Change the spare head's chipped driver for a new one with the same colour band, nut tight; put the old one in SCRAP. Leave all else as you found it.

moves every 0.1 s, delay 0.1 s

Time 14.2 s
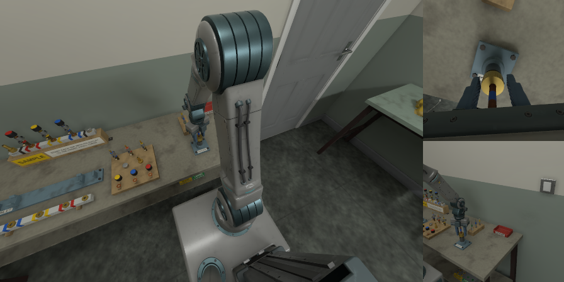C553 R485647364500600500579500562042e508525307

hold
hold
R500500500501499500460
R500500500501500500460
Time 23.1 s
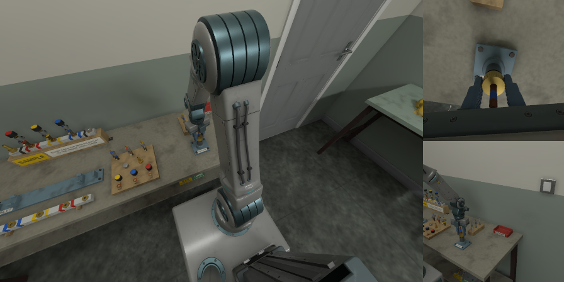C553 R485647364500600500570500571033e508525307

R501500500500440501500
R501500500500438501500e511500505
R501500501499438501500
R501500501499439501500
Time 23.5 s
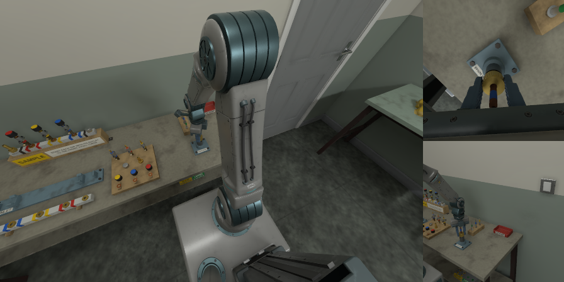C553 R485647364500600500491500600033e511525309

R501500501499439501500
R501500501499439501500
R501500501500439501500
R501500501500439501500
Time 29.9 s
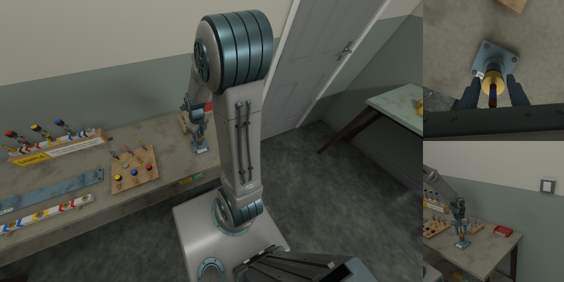C553 R485646364500600500559500581042e508525307

R500500500
R500500500500499500460
R501500500500500500460
R501500501500500500490
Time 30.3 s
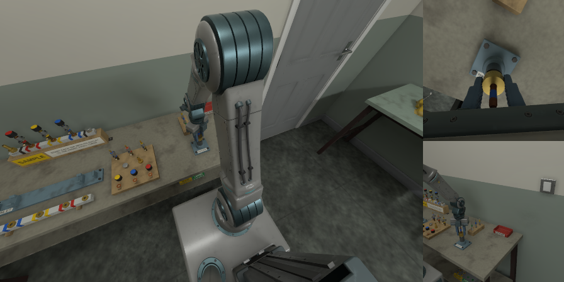C553 R485646364500600500559500581033e508525307

R501500501500500500490
R501500501501499500490
R501500501500482500500
R501500501500459501500
R501500501500444501500e510500504
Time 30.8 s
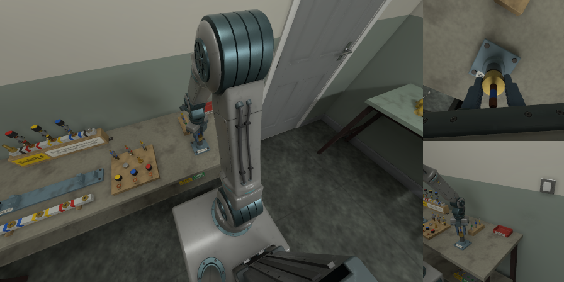C553 R485646364500600500544500590033e509525307

R501500501500439501500
R500500501500438501500
R500500501500438501500
R500499501499438501500
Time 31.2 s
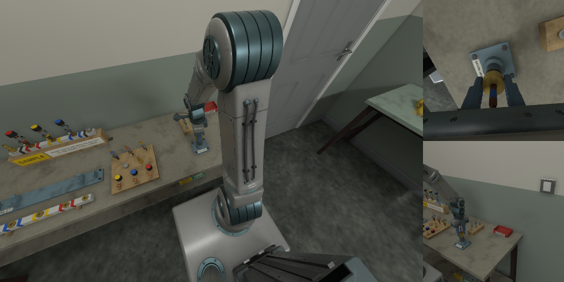C553 R485646364500600500461500592033e513525309

R500499501499438501500
R500499501500438501500
R500499501500438501500
R500499501499438501500
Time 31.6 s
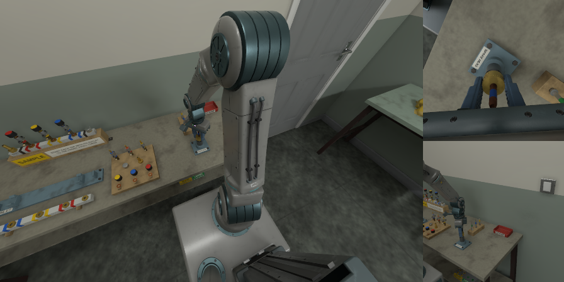C553 R485646364500600500408500538033e515525310

R500499501499438502500e513501506
R500499501499438502500
R500499501499438502500
R500499501499438502500
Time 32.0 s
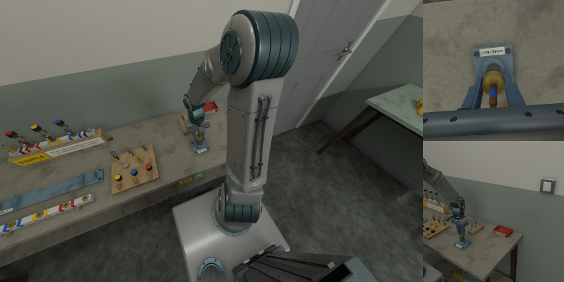C553 R485646364501600500412501453033e519526312

R500499501499438502500
R500499501499438502500
R500499500499438502500e517504508
R500499500499438501500
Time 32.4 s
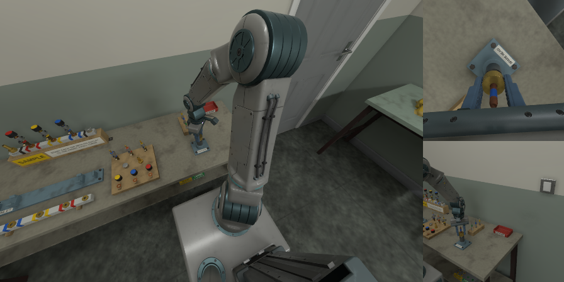C553 R485646364500600501481501402032e523527313

R500499500499439501500
R500499500499439501500
R500499500498439501500
R500499500499439501500e524511514
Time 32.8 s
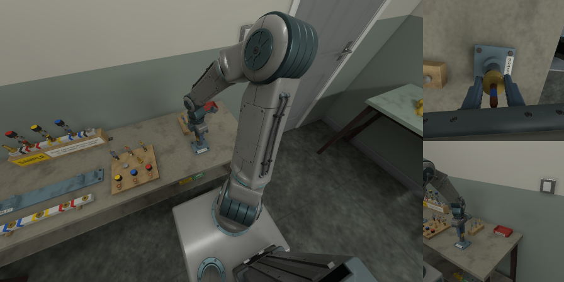C553 R485646364500600501572501431032e532529318

R499499500499439501500
R499499500499438501500
R499498500499438501500
R499498500499439502500
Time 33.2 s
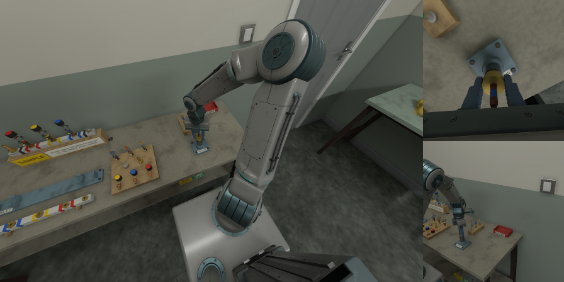C553 R485646364501600500599499512032e542534324

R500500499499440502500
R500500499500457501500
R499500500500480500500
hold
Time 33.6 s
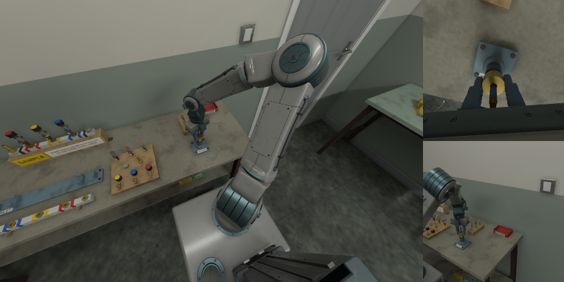C553 R485645364500600500568500574032e550540329

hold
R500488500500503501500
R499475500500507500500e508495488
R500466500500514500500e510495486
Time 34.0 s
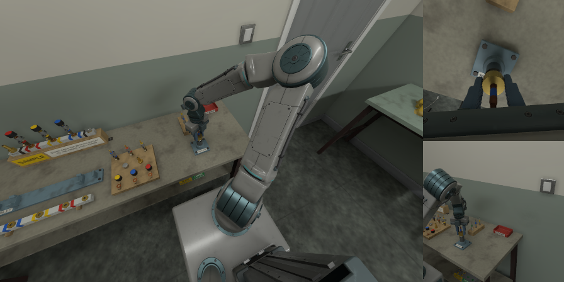C553 R485642364500600500568500573033e552539326

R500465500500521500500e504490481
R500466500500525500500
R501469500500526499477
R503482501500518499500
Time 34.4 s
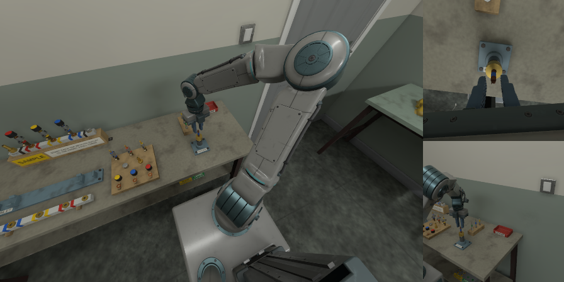C553 R485629364499600500585500553023e552535320

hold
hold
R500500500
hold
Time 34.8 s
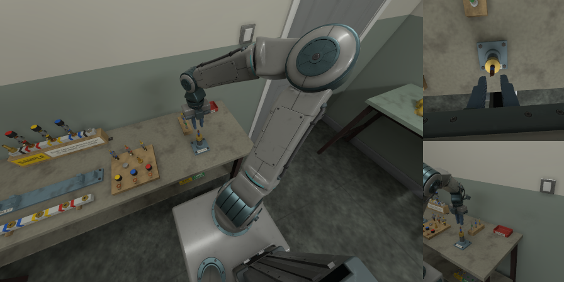C553 R486625364500600500592500539000e550532316

R500500500500500500540
R500500500500500500540
R500500500500500500540
R500500500500500500517
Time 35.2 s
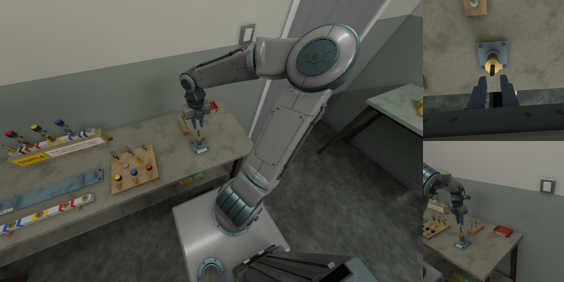C553 R486625364500600500592500539036e550532316

hold
hold
hold
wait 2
R500504500500507500500
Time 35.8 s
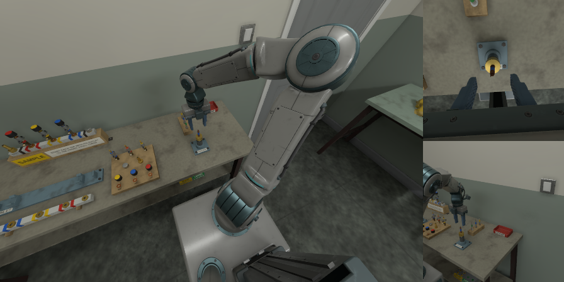C553 R486625364500600500592500539053e550532316

R500510500500519500500
R499516500500531500500
R499518500500539499500
R499522499500539499500
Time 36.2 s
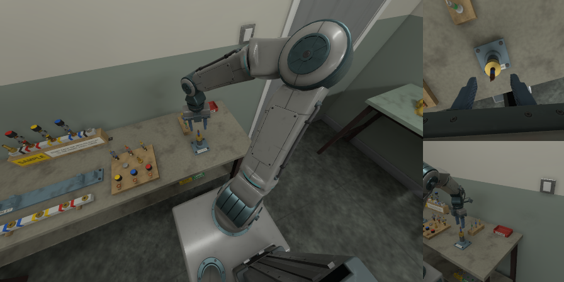C553 R485631364500600500600500501053e544530314

R499528499500534500500
R500531500500523500500
R500531500500511500500
R500523500
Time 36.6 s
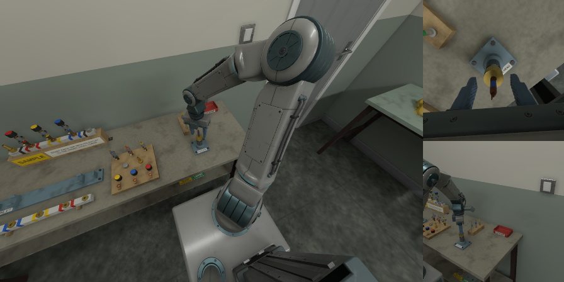C553 R485643364500600500594500466053e539531320

R500511499
hold
hold
R500499500500500500460
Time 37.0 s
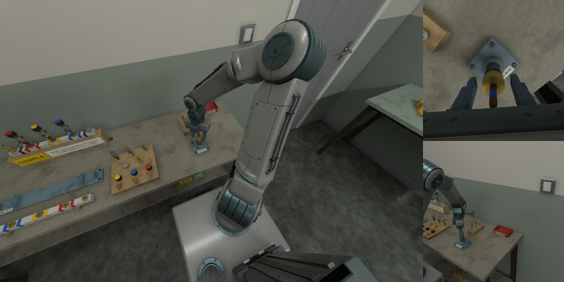C553 R485646364500600500594500466053e538532322

R500500501500500500460
R500500501500500500461
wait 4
R500499501
R500497501
hold
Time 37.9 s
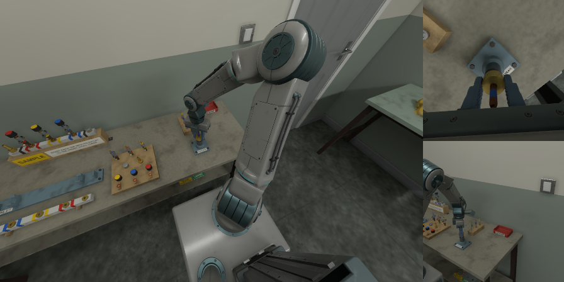C553 R485646364500600500594500466033e538532321

R500496501
R500496501500486500500
R500497500500464500500
R500500500500450501500
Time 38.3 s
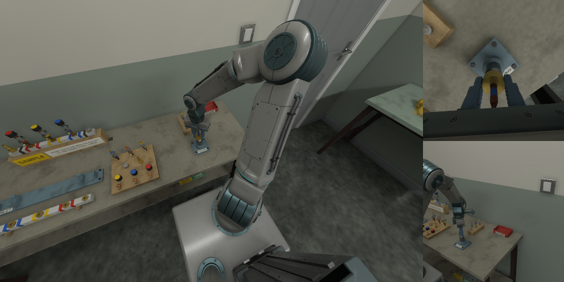C553 R485645364500600500598500479033e539532322

R500500500500445501500
R500500500500459501500
R500500500500480500500
hold
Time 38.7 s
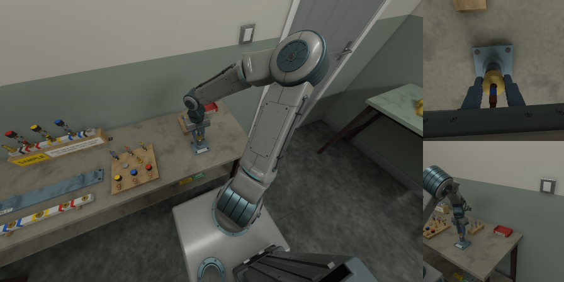C553 R485645364500600500590500544033e548538327

hold
R500498500
R500488500500502500500
R500475500500505500500
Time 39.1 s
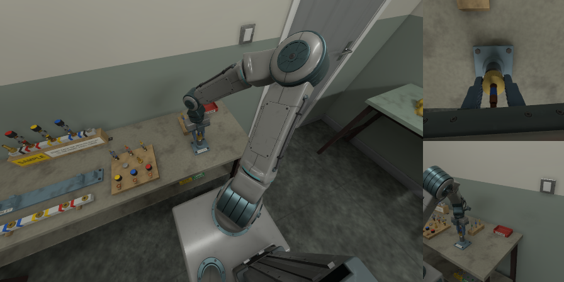C553 R485643364500600500590500543033e548537326

R500466500500511500500
R500463500500517500500
R500463501500522500500
R503466501500524500500e494486473
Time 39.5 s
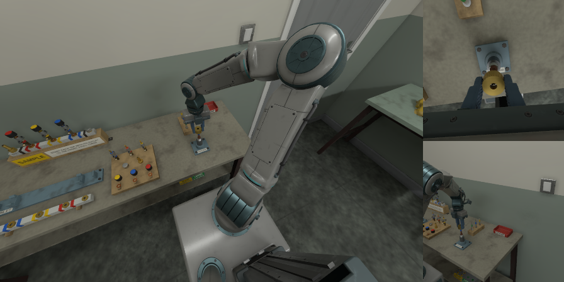C553 R485628364500600500598500522033e546531315

R517481503500529500500
R533499505500535499500
R542517506500540499500
R542530506500542499500
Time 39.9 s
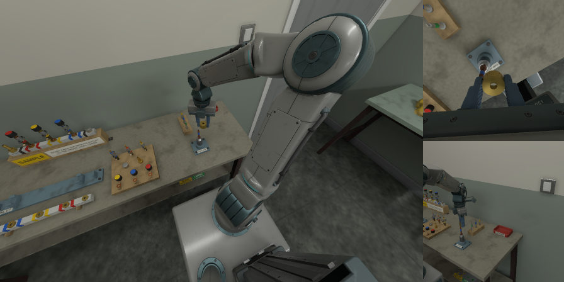C553 R496626366500600500597500474033e545527305

R537541505500542499500
R531548504500541499500
R520554502500538499500
R512556501500532499500
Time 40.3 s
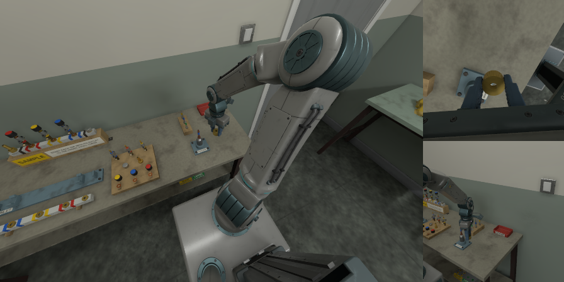C553 R509643367500600500570500429033e544528309

R505550500500520499500
R501540499
R500527499
R500517499501500500500
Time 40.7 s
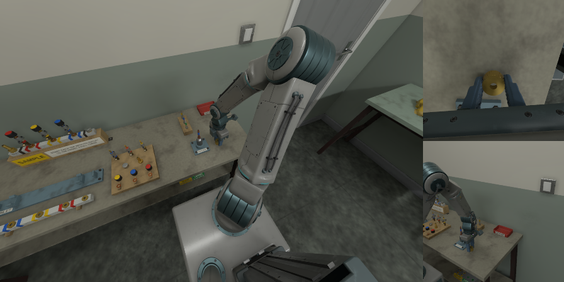C553 R511664367500600499551499414033e544536326

R500508500
hold
hold
R500500500
hold
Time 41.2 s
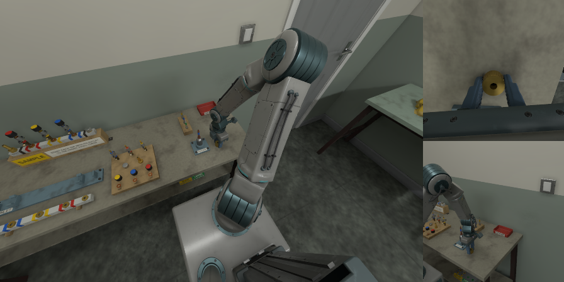C553 R511665367500600500551500414033e543536327

hold
hold
R500500500500500500519
hold
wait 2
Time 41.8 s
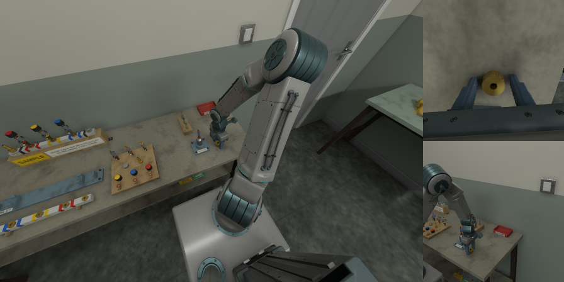C553 R511666367500600500551500414052e543536327

R500499500
R499488500500502500500
R498473501501505500500
R493464499503517502500
R487462496505532503500
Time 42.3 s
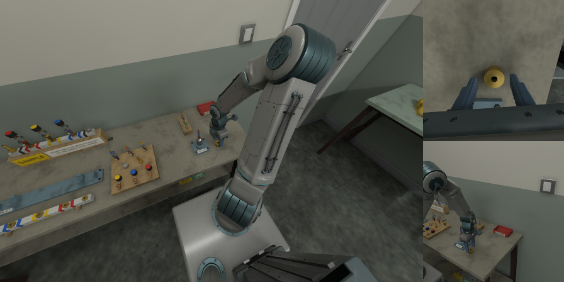C553 R509656367499600502541502409052e541531319

R482464494506541505500
R480466494506544506500
R481470494505544508500
R481471495505544509500
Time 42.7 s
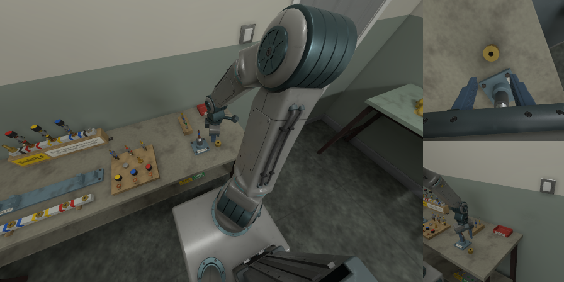C553 R503643365496599512488511401052e532524304

R481471494504544510500
R479471494504543511500
R476470494504543513500
R473469494503542514500
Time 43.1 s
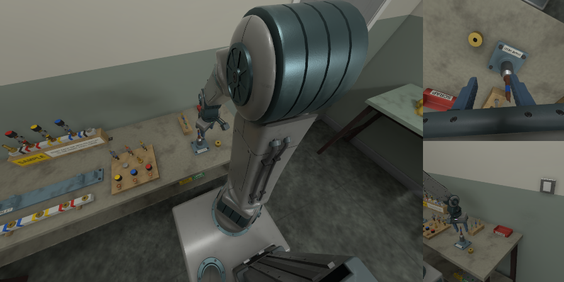C553 R493630362490597524425509434052e515520280

R478487498502530510500e481501479
R487512504500515505500e504500515
R493528510499507502500
R494530510500504502500
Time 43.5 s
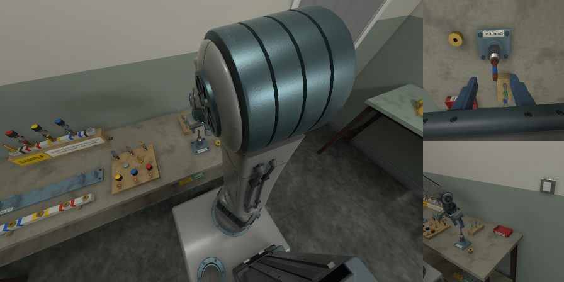C553 R486631363489595528408502460052e515520282

R493529509e537505552
R494526507
R496515504
R500504501500500500500
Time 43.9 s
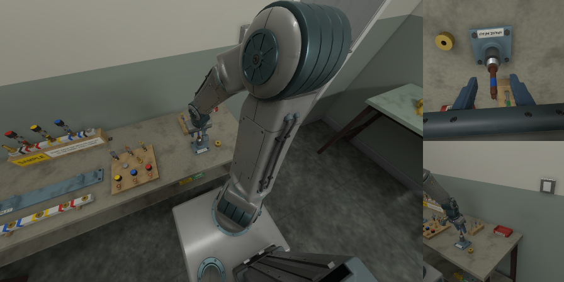C553 R484641366488595529408500461052e525522298

hold
hold
hold
R500500500500500500460
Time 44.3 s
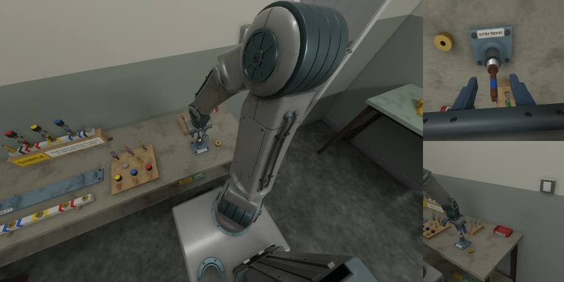C553 R484641366488595529408500461052e525522299

R500500500500500500460
R500500500500500500460
hold
hold
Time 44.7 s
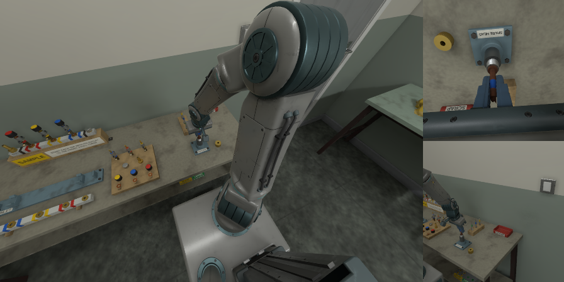C553 R484641366488595529408500461008e525522299

hold
R500499500
R500488500
R500474501
R501465501
R501464503501498499500
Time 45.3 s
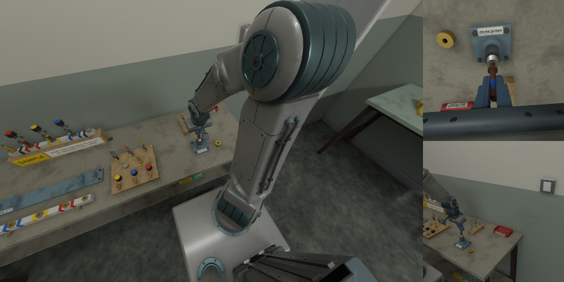C553 R484634366488595529408500461008e521520289

R500475513502494496500
R501489526503489493500
R505499536504487492500
R506506545506483489500
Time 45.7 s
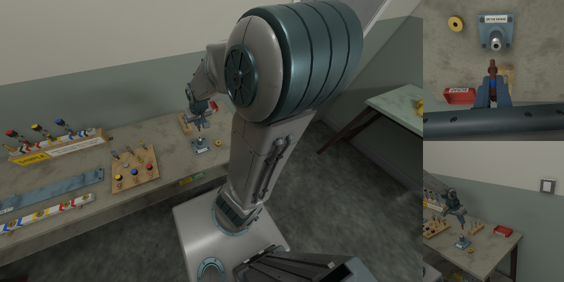C553 R485626373492595531413508452008e526521294

R504511552507477483500
R506516559508472479500
R508517562507469476500
R507516560506468474500
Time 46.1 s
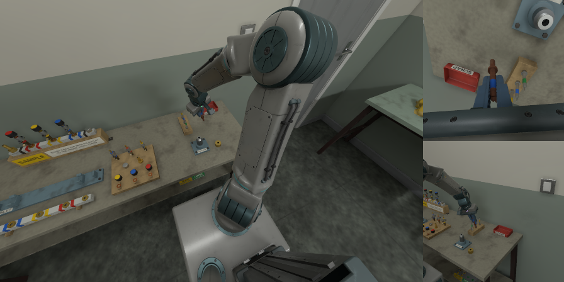C553 R488630395503592539438532428008e532530318

R507515560505468473500
R508515561504469473500
R507515560503471473500
R507517558501474474500
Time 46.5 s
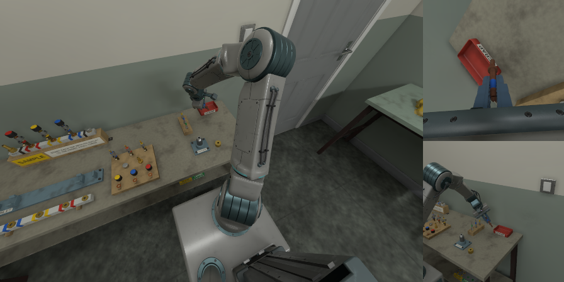C553 R491636421518586548491550414008e529542339

R507519555500477477500e490536538
R508519545500483482500e492532530
R507518531500488487500e493525521
R504512516500493492500
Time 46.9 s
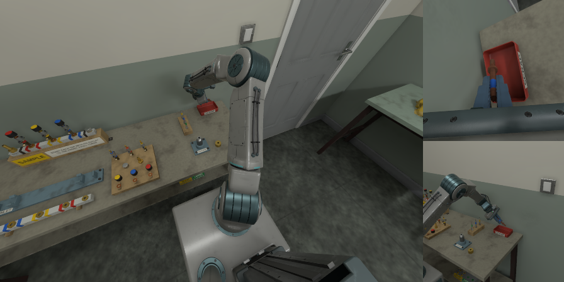C553 R495644442529579555530547417008e525556351

R502505506
hold
hold
R501512500501501500500
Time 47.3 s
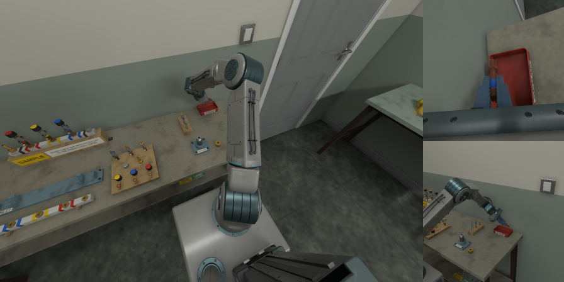C553 R495646445530577556535545418008e525557353

R503524501501502499500
R503530501
R501527500
R500520499
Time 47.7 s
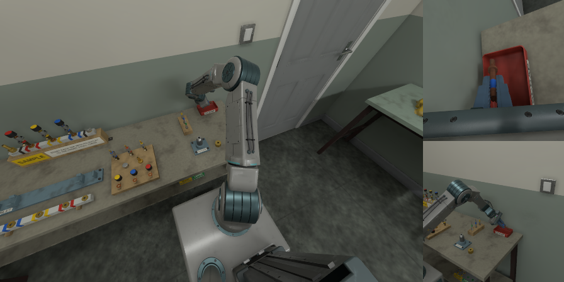C553 R496655445532577556534546418008e522562356

R500513500
R500505500
hold
hold
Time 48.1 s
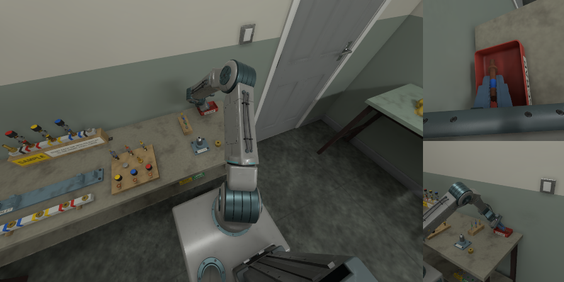C553 R496659445532576557535546418008e522563358

hold
R500500500500500500500
hold
hold
hold
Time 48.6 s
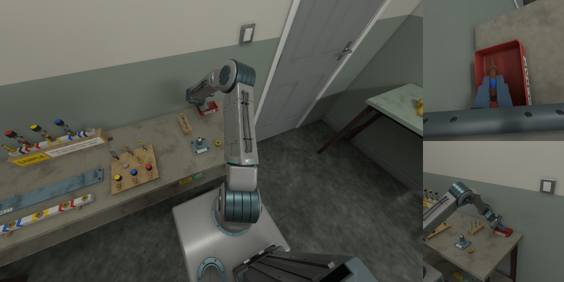C553 R496659445532575557535547419009e521563357

R500500500500500500517
hold
hold
hold
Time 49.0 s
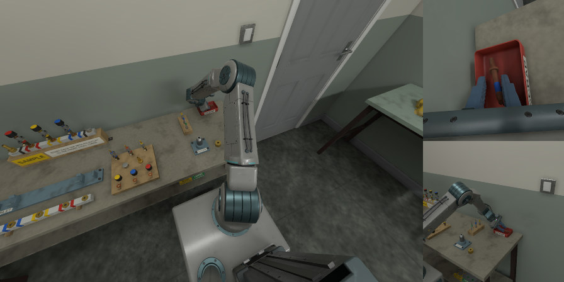C553 R496659445532576557535547419026e521563357

R500495500499500501500
R501483500
R499472497499503504500
R491466487500508510500
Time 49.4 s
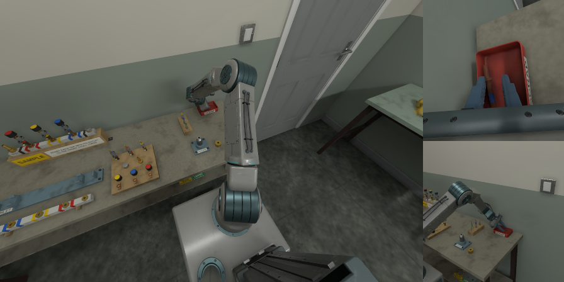C553 R496655445532576556534546418026e522560355

R483468477501515518500
R475474465501523525500e509475479
R470481458500528530500
R469485457498531532500
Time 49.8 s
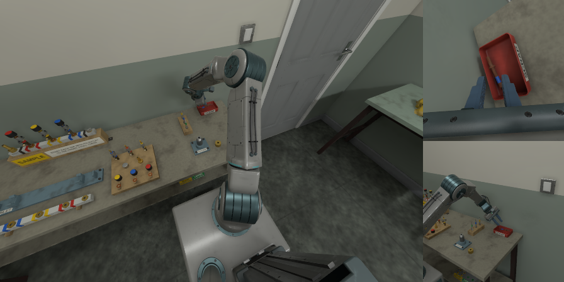C553 R490644436523582552506552415026e525552348

R470487458496532532500
R470488458494533531500
R469488457492533529500e506484481
R467488456491533527500e504485481
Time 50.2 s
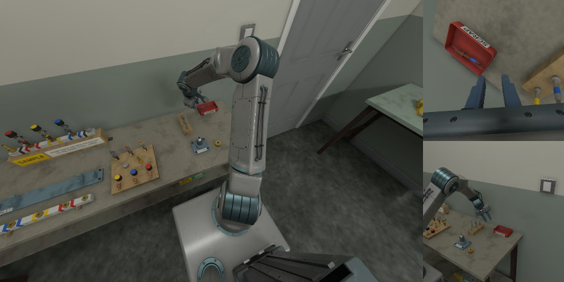C553 R477638418504591542447538424026e527542339

R468493459490530524500
R473501469492523518500
R481506481494514511500
R491505492497506505500
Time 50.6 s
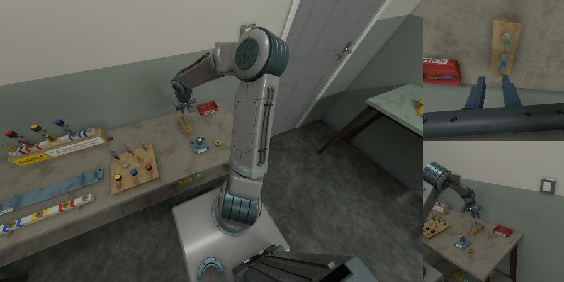C553 R463636401487594532411503454026e527537332

R497502497
hold
hold
R497518507
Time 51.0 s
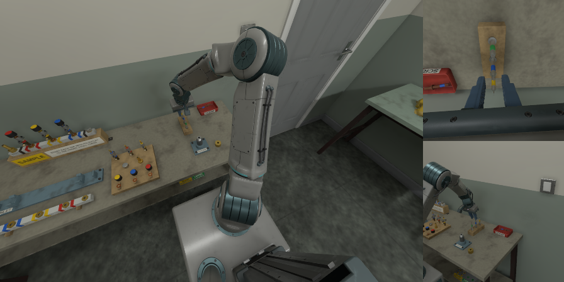C553 R461636400485594531410500456026e526537332

R495535512
R494541514
R495533511e491519522
R497519505
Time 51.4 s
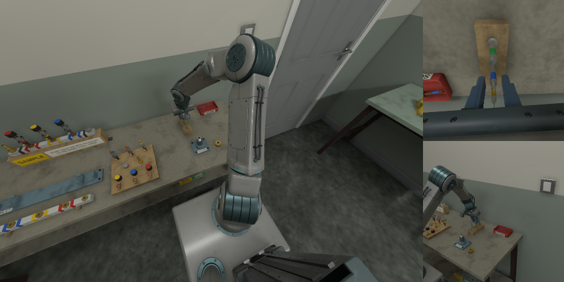C553 R460649404485594530410500456026e522545341

R499507502
R500500500
hold
R500500500500500500474
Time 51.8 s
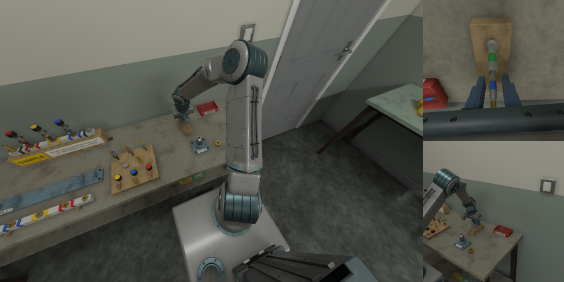C553 R459653406485594531410500456026e522546343

R500500500
hold
hold
R500497500
